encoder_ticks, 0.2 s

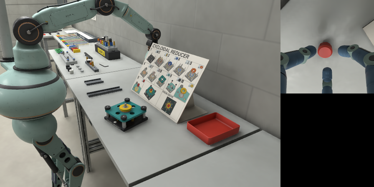R joints 14 65 56 1 55 158, 639 -161 846, 0 0 -100, -99 -13 0, 42, tips 0 -29 147, 25 14 147, -25 14 147. Torso joints 318. Base. Camera -309 -1064 1305, 62 66 -42, 73 -68 0
2206,2784,2690,2061,2670,3846,42,0,-29,147,25,14,147,-25,14,147,318,0,0,2048

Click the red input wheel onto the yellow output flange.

2205,2785,2691,2059,2667,3848,42,0,-28,146,26,15,146,-25,14,146,318,0,0,2048
